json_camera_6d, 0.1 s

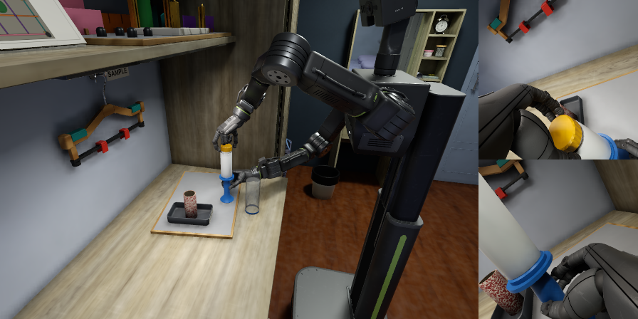R -48 101 1038, -60 57 -56, -78 -28 55, 18, tips 13 21 105, 21 52 106, 6 53 105, -9 36 47, -18 35 43. L -46 -46 957, 0 89 46, 92 -18 34, 49, tips 13 -8 105, 20 -70 105, 5 -70 105, -8 -34 55, -18 -33 50. Base. Camera 634, 1 -89 -45
{"right": {"position": [-0.048, 0.101, 1.038], "rotation": [-0.158, -0.771, -0.617, -0.784, -0.282, 0.553], "gripper": 0.018, "thumb": [0.013, 0.021, 0.105], "index": [0.021, 0.052, 0.106], "middle": [0.006, 0.053, 0.105], "ring": [-0.009, 0.036, 0.047], "little": [-0.018, 0.035, 0.043]}, "left": {"position": [-0.046, -0.046, 0.957], "rotation": [-0.386, -0.420, 0.821, 0.922, -0.176, 0.343], "gripper": 0.049, "thumb": [0.013, -0.008, 0.105], "index": [0.020, -0.070, 0.105], "middle": [0.005, -0.070, 0.105], "ring": [-0.008, -0.034, 0.055], "little": [-0.018, -0.033, 0.050]}, "base": [0.000, 0.000, 0.000]}

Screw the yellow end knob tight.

{"right": {"position": [-0.048, 0.102, 1.039], "rotation": [-0.155, -0.769, -0.619, -0.783, -0.286, 0.552], "gripper": 0.003, "thumb": [0.011, 0.050, 0.094], "index": [0.017, 0.037, 0.100], "middle": [0.004, 0.040, 0.100], "ring": [-0.009, 0.036, 0.047], "little": [-0.018, 0.035, 0.042]}, "left": {"position": [-0.046, -0.048, 0.957], "rotation": [-0.804, -0.271, 0.529, 0.595, -0.359, 0.719], "gripper": 0.049, "thumb": [0.013, -0.008, 0.105], "index": [0.020, -0.070, 0.105], "middle": [0.005, -0.070, 0.105], "ring": [-0.008, -0.034, 0.055], "little": [-0.018, -0.033, 0.049]}, "base": [0.000, 0.000, 0.000]}
